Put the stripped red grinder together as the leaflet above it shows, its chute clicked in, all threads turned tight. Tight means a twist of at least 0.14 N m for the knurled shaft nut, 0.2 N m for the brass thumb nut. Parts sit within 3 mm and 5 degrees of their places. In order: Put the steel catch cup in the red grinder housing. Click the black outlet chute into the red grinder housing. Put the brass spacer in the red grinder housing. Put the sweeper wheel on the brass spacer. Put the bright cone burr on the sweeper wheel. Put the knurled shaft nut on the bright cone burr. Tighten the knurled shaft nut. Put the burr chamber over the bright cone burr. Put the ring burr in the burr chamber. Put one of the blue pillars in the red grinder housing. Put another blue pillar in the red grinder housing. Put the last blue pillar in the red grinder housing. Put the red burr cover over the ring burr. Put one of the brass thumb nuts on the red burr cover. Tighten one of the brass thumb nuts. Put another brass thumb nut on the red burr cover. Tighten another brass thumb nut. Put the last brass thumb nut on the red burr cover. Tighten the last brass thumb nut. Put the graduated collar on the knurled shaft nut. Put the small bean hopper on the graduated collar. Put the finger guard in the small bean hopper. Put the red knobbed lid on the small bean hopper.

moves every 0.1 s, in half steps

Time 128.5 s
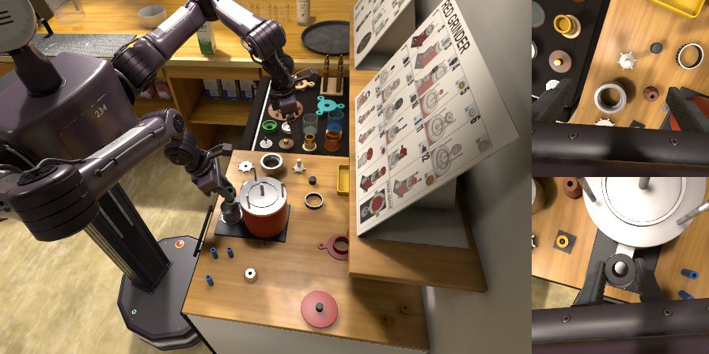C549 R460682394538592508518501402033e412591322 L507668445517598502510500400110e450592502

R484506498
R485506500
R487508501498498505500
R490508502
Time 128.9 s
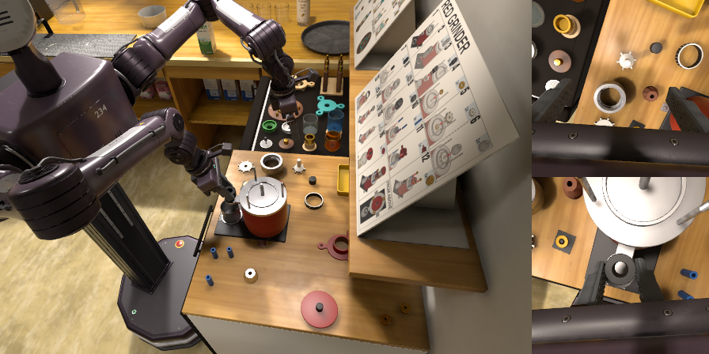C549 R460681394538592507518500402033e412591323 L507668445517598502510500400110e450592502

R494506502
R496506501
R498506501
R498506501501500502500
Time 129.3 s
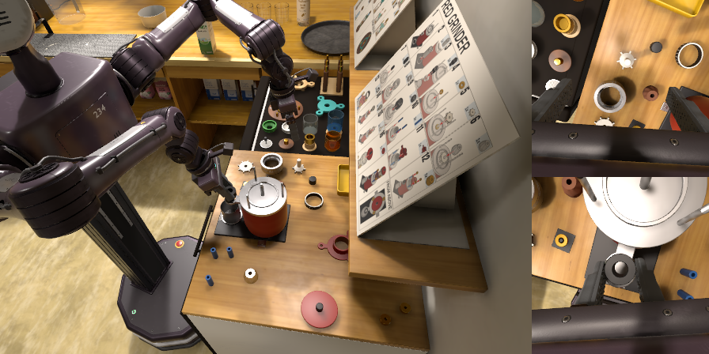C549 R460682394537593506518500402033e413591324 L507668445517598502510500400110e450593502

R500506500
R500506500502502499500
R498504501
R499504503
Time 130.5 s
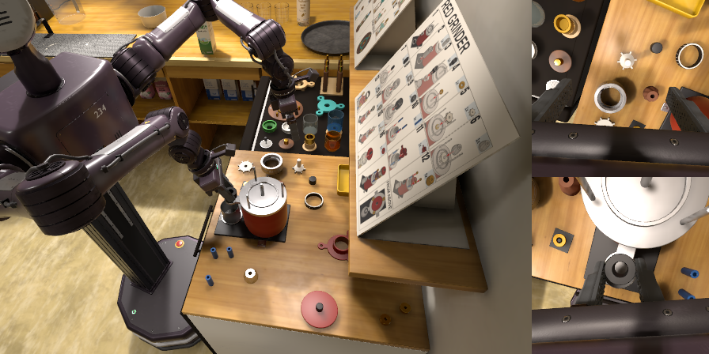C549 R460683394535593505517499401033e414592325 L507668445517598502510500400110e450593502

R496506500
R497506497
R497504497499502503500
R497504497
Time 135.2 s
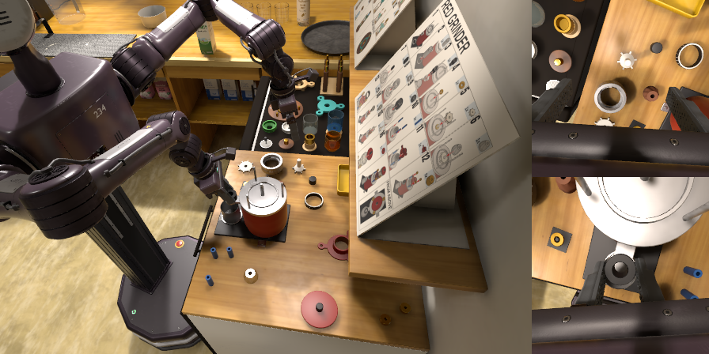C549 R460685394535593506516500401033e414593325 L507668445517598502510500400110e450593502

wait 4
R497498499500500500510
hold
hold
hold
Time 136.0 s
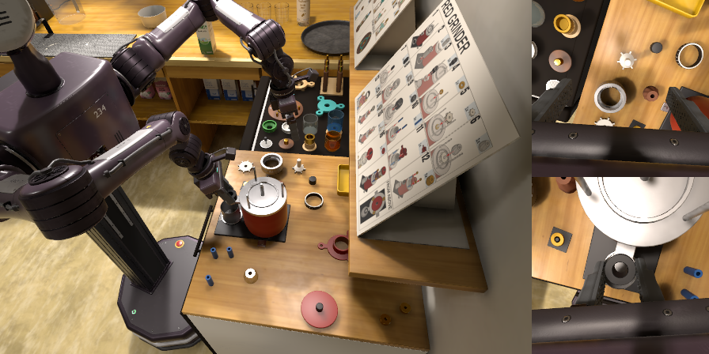C549 R460685394535593506516500401037e414593325 L507668445517598502510500400110e450592502

hold
hold
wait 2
R497480499 L482508492501502502460
R499460496 L465520484500506504460
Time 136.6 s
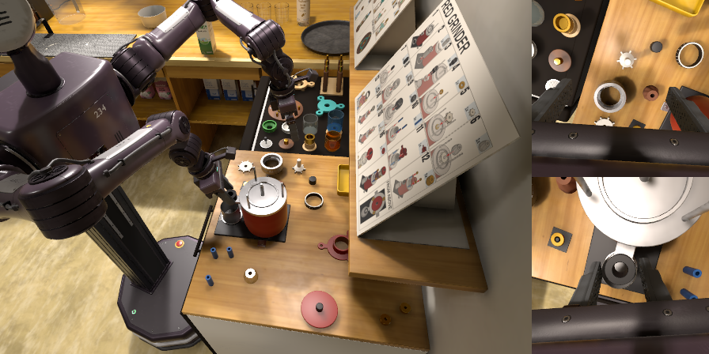C549 R460684394535594506516500401043e414592325 L506669445517599502509500400110e450593502

R494450474 L443534471500510506460
R490452448 L427546463499514509460
R487464419500502500500 L416552456499516509460
R483476404 L413554455500516511468
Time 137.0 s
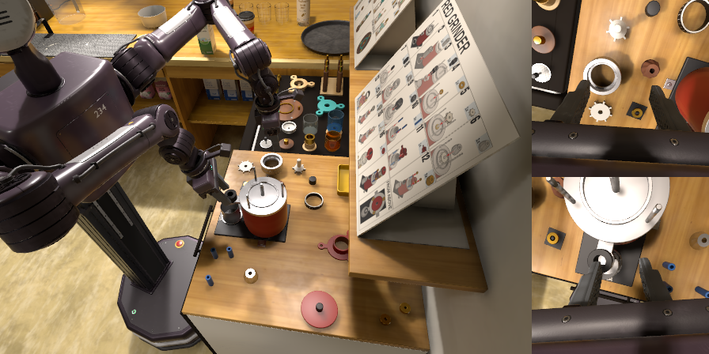C549 R458674384535593505516500401043e406588315 L491678437511599500500500400062e451595501

R482482397 L413556455500516511500e519504477
R482484397500502500500 L414556459500516511500e521502472
R483484399 L420554463500516511500e524506469
R484484401e422504441 L431552468499514509500e527508465
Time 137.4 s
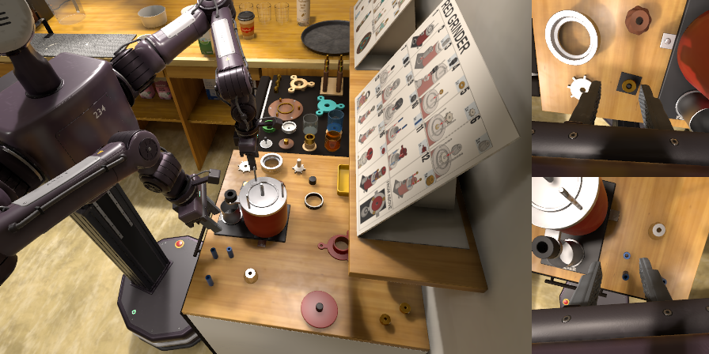C549 R455671361535593505515500401043e390589298 L473691428503600500487500401044e456596496

R484486407 L452552478500508506500
R483488416500502500500 L474550489501504502500
R487488430 L488538496
R490490444 L496524500
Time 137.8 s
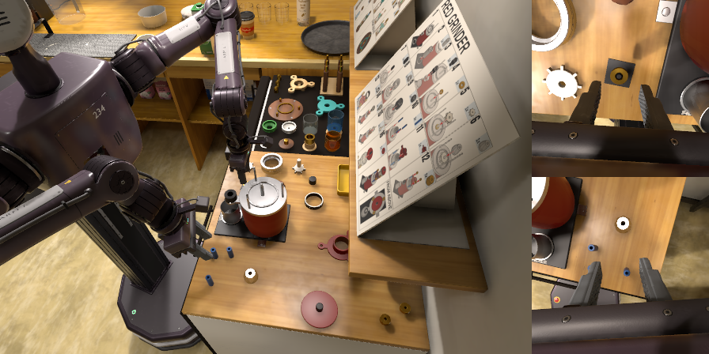C549 R452668343535593506514501401043e375591288 L467702425501600501483501401044e460599491

R492492460 L499512503e504516500
R494494474
hold
hold
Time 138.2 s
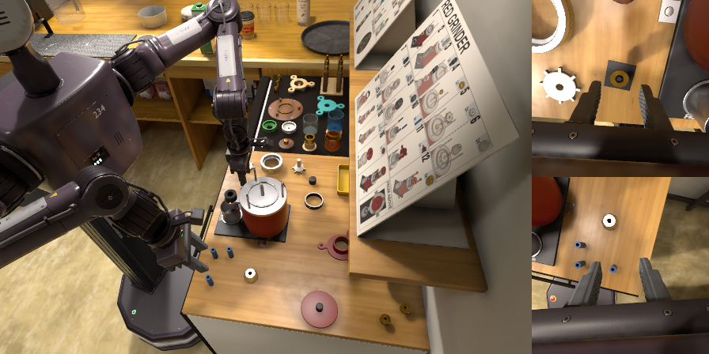C549 R451667336535593505514500401043e370593286 L467703425501600500483500401044e460601491

R498500501
hold
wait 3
R499498503
hold
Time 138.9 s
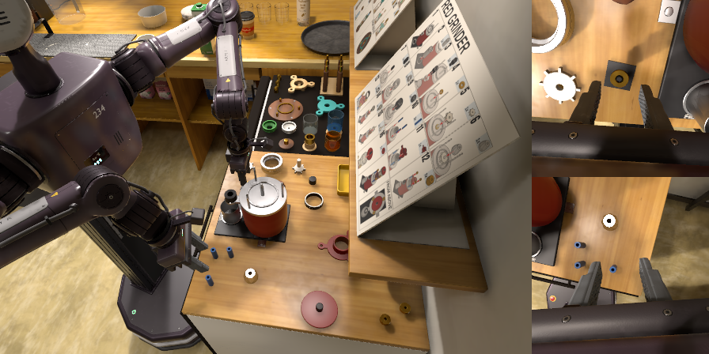C549 R451667337535593505514500401043e370593286 L467703425501600500483500401044e460601491

hold
hold
R496498501 L498514501e506516498
L498530501499500503500e507530497
L497536503e508530493
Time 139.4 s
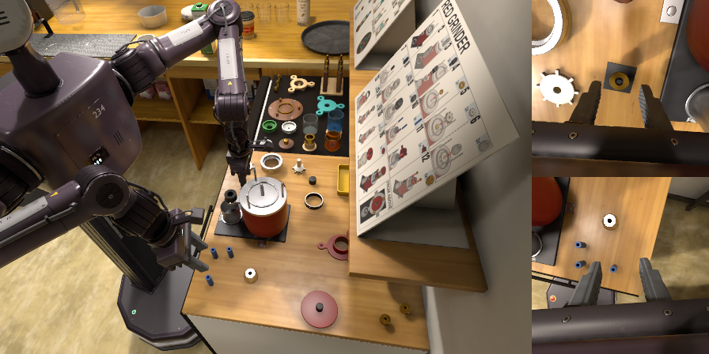C549 R451667337535593505514500401043e370593286 L467707425500600500483500401044e461604491

L499532503e507528495
L498524501e504526500
L498516501e504520499
L497508499e504512494
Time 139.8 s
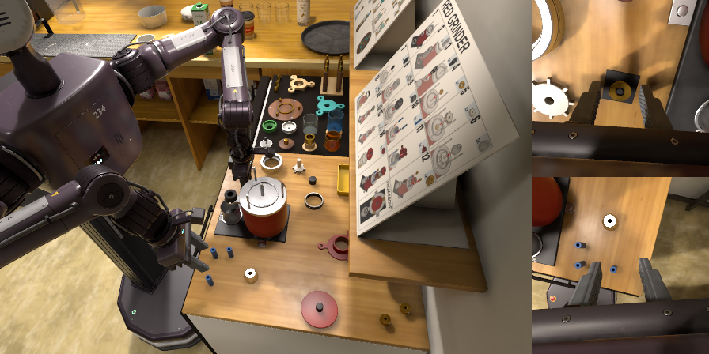C549 R451667337535593505514500401043e370593286 L467712425499600500483500401044e462610491

hold
hold
L498498501500500500460
L498498501500500500460
L498498501500500500460
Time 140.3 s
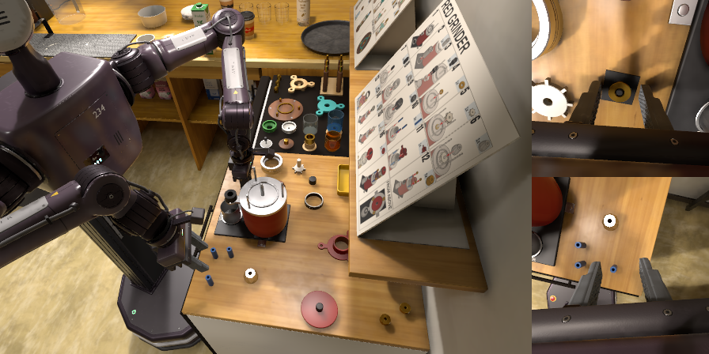C549 R451667337535593505514500401043e370592286 L467713425499600500483500401044e462610491

hold
L498498501499500498469
hold
L498498501500500500500
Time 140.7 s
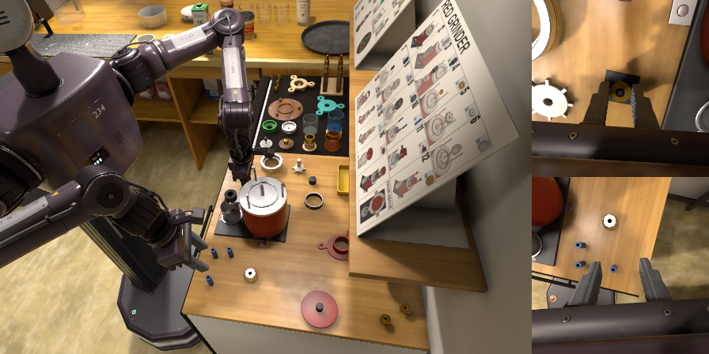C549 R451667337535593505514500401043e370592286 L467713425500600500483500401024e462610491

hold
hold
hold
hold
L496482501
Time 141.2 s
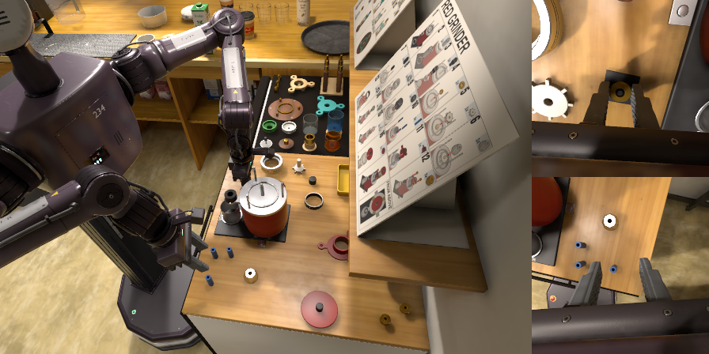C549 R451667337535593505514500401043e370592286 L467712425499600500483500401024e462610491

L497462497
L493438483
L487422468
L484414455e507446465
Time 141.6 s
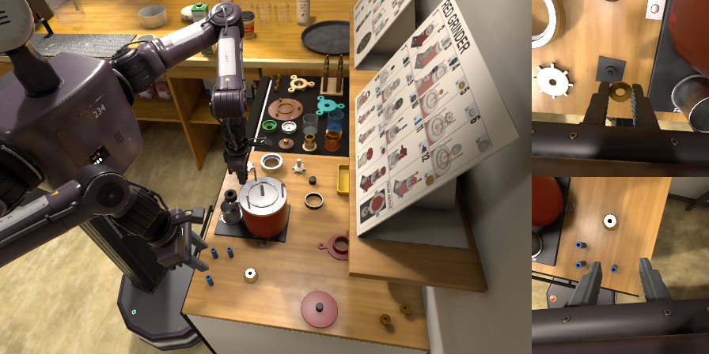C549 R451667337535593505514500401043e370592286 L465698421500600499483499401024e461606491

L483412447e505426448
L485410441e499420440
L490412439e495428446
L504414440500500500500e488430442
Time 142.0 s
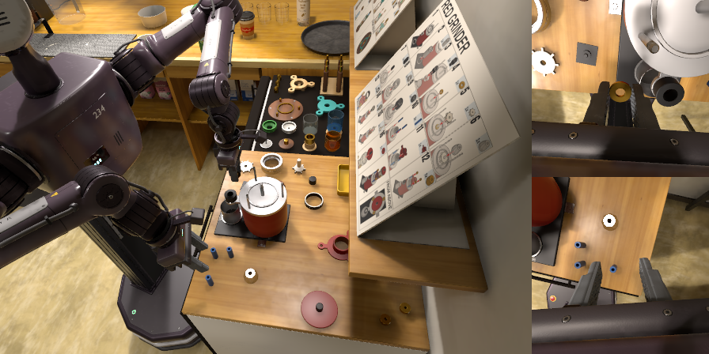C549 R451667337535593505514500401043e370593286 L463679408500600500483500401024e461589480

L519418441e486436443
L540426443e482440440
L556436447e484452440
L565448452500500500500
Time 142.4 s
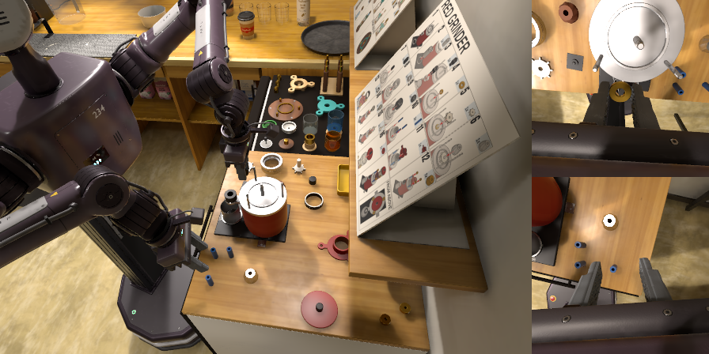C549 R451667337535593505514500401043e370592286 L473663395500600500483500401024e457576468

L563464459
L545498473
L525528488
L510534498
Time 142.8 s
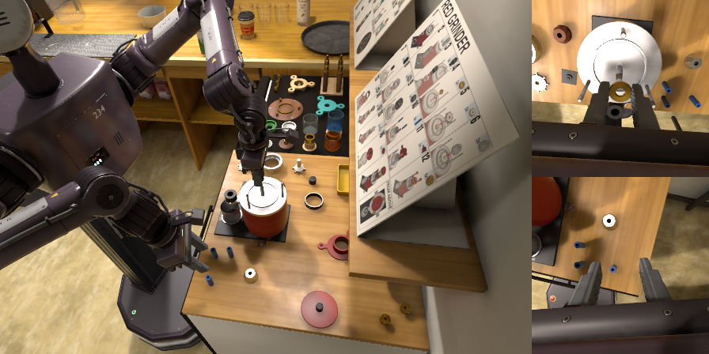C549 R451667337535593505514500401043e370592286 L482665389499600501483501401024e458576459

L501524502
L497512503
hold
hold
hold
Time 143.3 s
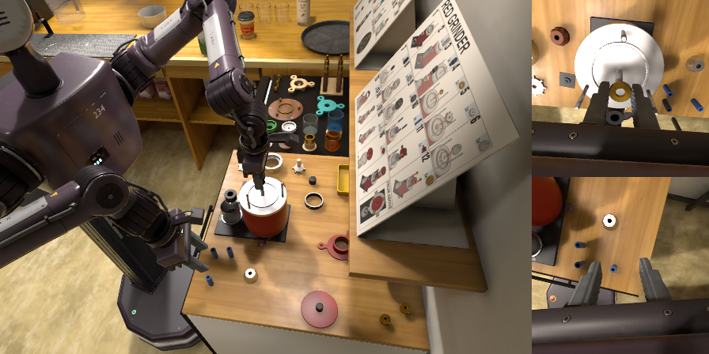C549 R451667337535593505514500401043e370592286 L482667389500600500483500401024e459578459

hold
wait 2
L498500505
hold
L499498503
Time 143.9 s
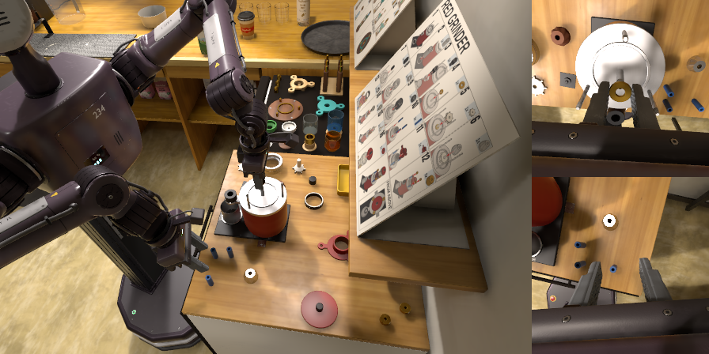C549 R451667337535593505514500401043e370592286 L482667390500600500483500401024e459578459

L498498501
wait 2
L499500503
hold
L499500503
L499504503
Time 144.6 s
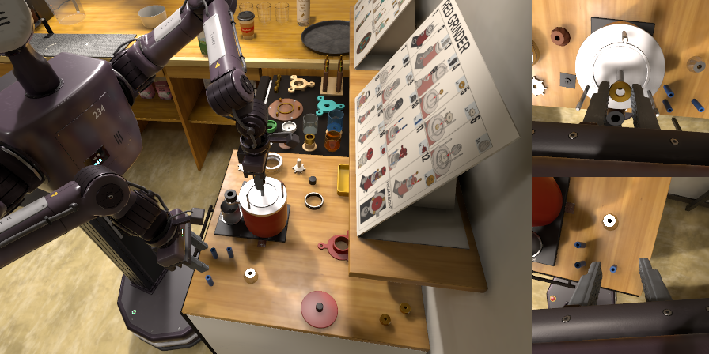C549 R451667337535593505514500401043e370592286 L482668390500600500483500401024e459578459

L499508503
L499508503
L498506501
L498508501
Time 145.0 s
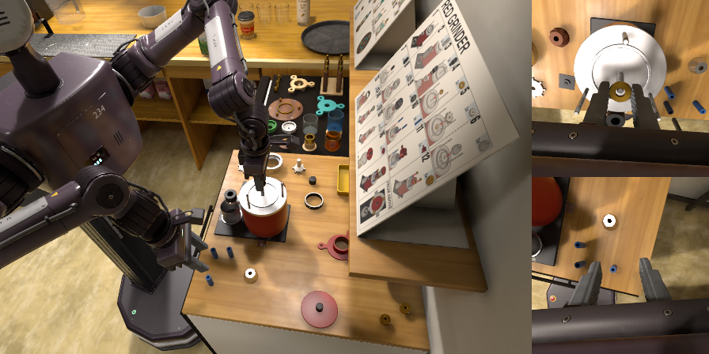C549 R451667337535593505514500401043e370592286 L482670390500600500483500401024e460579459

L498510501
L497510503
L497510503
L499510503
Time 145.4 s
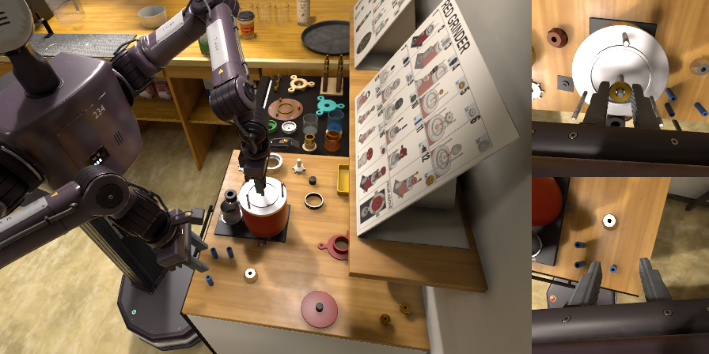C549 R451667337535593505514500401043e370592286 L482672390500600500483500401024e461580459

L498510501
L498510501
L496510501
L497510503
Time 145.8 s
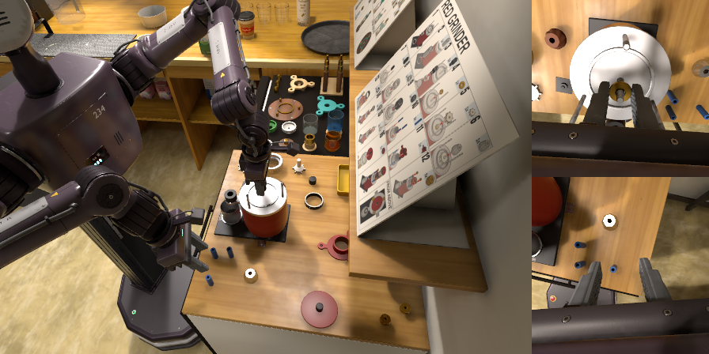C549 R451667337535593505514500401043e370592286 L482675390500600500483500401024e461581458

L496510501
L498510501
L498510501
L496510501
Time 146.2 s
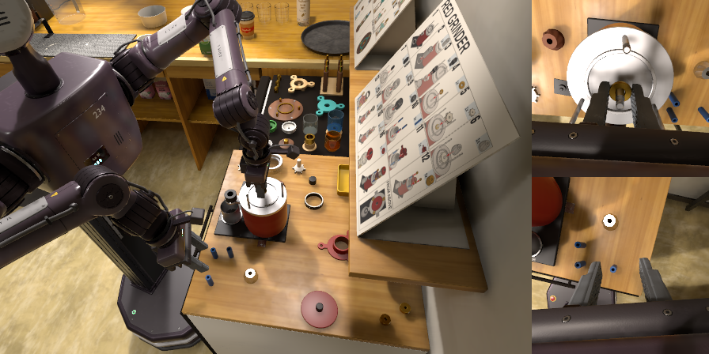C549 R451667337535593505514500401043e370592286 L482677390500600500483500401024e462582458

L497510503
L496510501e501502493
L498510501e501502491
L498508501
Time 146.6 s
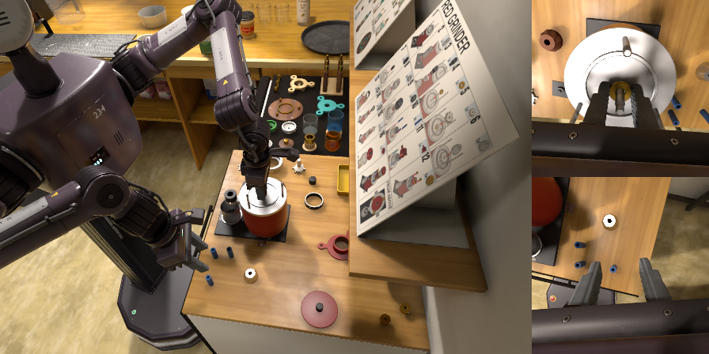C549 R451667337535593505514500401043e370592286 L482680390500600500483500401024e462583457

L496506501
hold
hold
L496500501
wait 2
L498498501500500500510
hold
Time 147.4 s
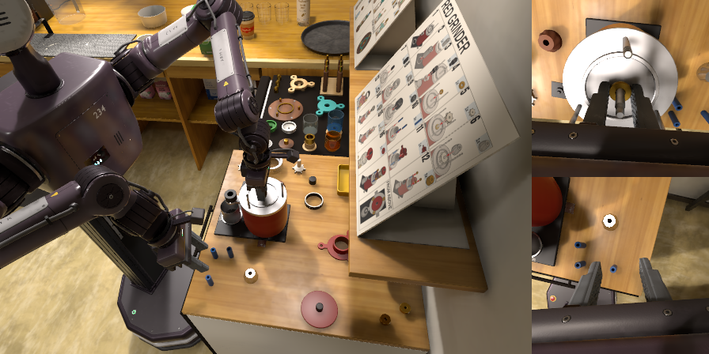C549 R451667337535593505514500401043e370593286 L482680390500600500483500401024e462583457

hold
hold
hold
L499500503
